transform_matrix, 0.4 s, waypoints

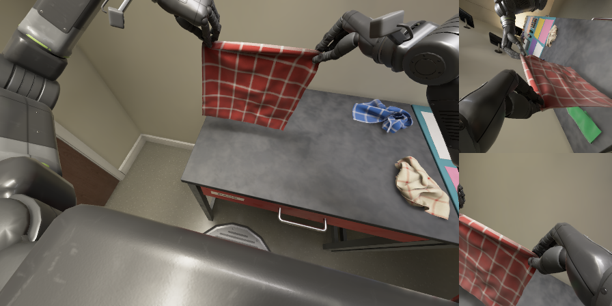R 522 -89 1178, 32 50 -80, 86 19 47, 0, tips 14 37 125, 17 49 125, 4 50 127, -13 47 122, -28 49 109. L 520 182 1178, 47 -21 -85, 18 97 -14, 0, tips 11 -41 125, 22 -47 124, 4 -50 126, -13 -47 122, -27 -49 110. Base. Head 14 58. Camera 67 17 1410, 50 13 -86, 24 -97 0
right matrix: -0.383 0.865 0.325 0.522 0.846 0.187 0.499 -0.089 0.370 0.466 -0.804 1.178; gripper: 0.000; thumb: 0.014 0.037 0.125; index: 0.017 0.049 0.125; middle: 0.004 0.050 0.127; ring: -0.013 0.047 0.122; little: -0.028 0.049 0.109
left matrix: -0.862 0.179 0.474 0.520 0.086 0.974 -0.210 0.182 -0.500 -0.140 -0.855 1.178; gripper: 0.000; thumb: 0.011 -0.041 0.125; index: 0.022 -0.047 0.124; middle: 0.004 -0.050 0.126; ring: -0.013 -0.047 0.122; little: -0.027 -0.049 0.110
base: 0.000 0.000 0.000
head: 0.238 1.009

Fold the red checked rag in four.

right matrix: -0.386 0.866 0.319 0.521 0.843 0.190 0.504 -0.089 0.375 0.463 -0.803 1.177; thumb: 0.018 0.061 0.116; index: 0.019 0.037 0.120; middle: 0.005 0.041 0.122; ring: -0.013 0.048 0.122; little: -0.028 0.050 0.109
left matrix: -0.862 0.178 0.475 0.520 0.086 0.974 -0.209 0.183 -0.500 -0.139 -0.855 1.178; thumb: 0.017 -0.064 0.116; index: 0.020 -0.036 0.120; middle: 0.005 -0.044 0.122
